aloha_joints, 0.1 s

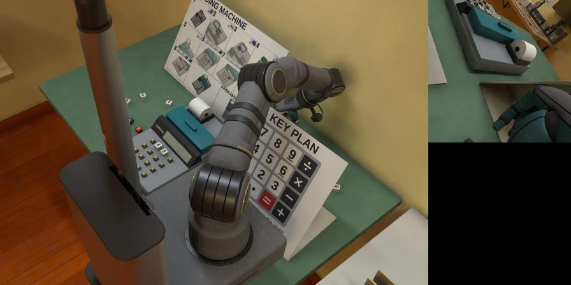R joints -36 68 -32 66 -112 -79 45, 480 234 58, 0 0 -100, -54 84 0, 16, tips 13 19 104, 13 59 105, 5 37 62. Torso joints 586. Base. Camera -295 -432 1101, 41 52 -75, 79 -61 1
[-0.621, 1.183, -0.557, 1.159, -1.962, -1.384, 0.778, 0.20, 0.013, 0.019, 0.104, 0.013, 0.059, 0.105, 0.005, 0.037, 0.062, 0.586, 0.000, 0.000, 0.000]

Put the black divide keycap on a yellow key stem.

[-0.613, 1.220, -0.545, 1.145, -1.947, -1.360, 0.769, 0.20, 0.013, 0.020, 0.104, 0.012, 0.058, 0.105, 0.005, 0.037, 0.063, 0.586, 0.000, 0.000, 0.000]
